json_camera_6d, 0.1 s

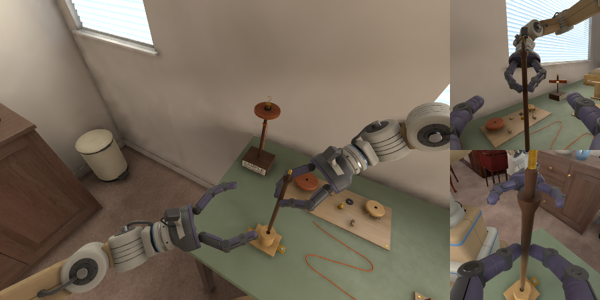R 129 107 461, -82 53 19, -29 -69 66, 5, tips 0 -11 146, 0 11 146. L 31 125 436, 95 -30 10, 29 69 -66, 102, tips 0 60 146, 0 -59 147. Base. Head -12 46. Camera 655, 0 -69 -72
{"right": {"position": [0.129, 0.107, 0.461], "rotation": [-0.485, -0.486, -0.728, -0.295, -0.693, 0.658], "gripper": 0.005, "thumb": [0.000, -0.011, 0.146], "index": [0.000, 0.011, 0.146]}, "left": {"position": [0.031, 0.125, 0.436], "rotation": [-0.133, -0.658, -0.741, 0.291, 0.689, -0.664], "gripper": 0.102, "thumb": [0.000, 0.060, 0.146], "index": [0.000, -0.059, 0.147]}, "base": [0.000, 0.000, 0.000], "head": [-0.210, 0.804]}

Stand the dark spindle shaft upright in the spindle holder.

{"right": {"position": [0.129, 0.119, 0.472], "rotation": [-0.486, -0.485, -0.727, -0.294, -0.692, 0.659], "gripper": 0.000, "thumb": [0.000, 0.002, 0.140], "index": [0.000, -0.007, 0.139]}, "left": {"position": [0.031, 0.125, 0.436], "rotation": [-0.133, -0.658, -0.742, 0.291, 0.689, -0.664], "gripper": 0.102, "thumb": [0.000, 0.060, 0.146], "index": [0.000, -0.059, 0.147]}, "base": [0.000, 0.000, 0.000], "head": [-0.209, 0.803]}
